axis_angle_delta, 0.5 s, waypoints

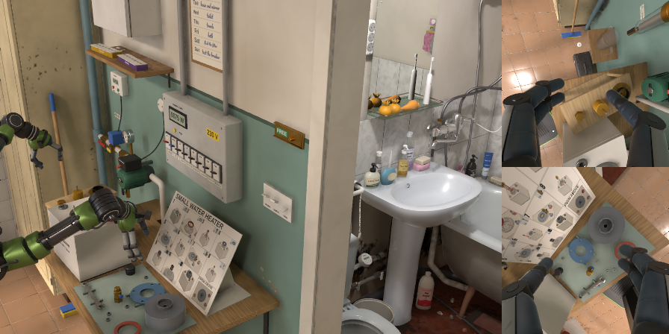R 486 -333 275, 33 -9 -94, -78 -58 -22, 97, tips 0 -58 146, 12 56 147, -12 56 147. L 605 437 300, 32 13 -94, 85 -48 22, 61, tips 0 40 145, 12 -39 146, -12 -39 146. Base. Camera -408 -1609 1207, 68 62 -40, 67 -74 1

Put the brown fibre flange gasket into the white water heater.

right position: 0.1 0.5 0.1; rotation: -0.99 0.07 -0.12 0.2; gripper: 9.8; thumb: 0.0 0.0 0.0; index: 0.0 0.0 0.0; middle: 0.0 0.0 0.0
left position: 0.1 0.5 -0.3; rotation: -0.94 0.33 -0.01 0.3; gripper: 6.1; thumb: 0.0 0.0 0.0; index: 0.0 0.0 0.0; middle: 0.0 0.0 0.0
base: 0.0 0.1 0.0
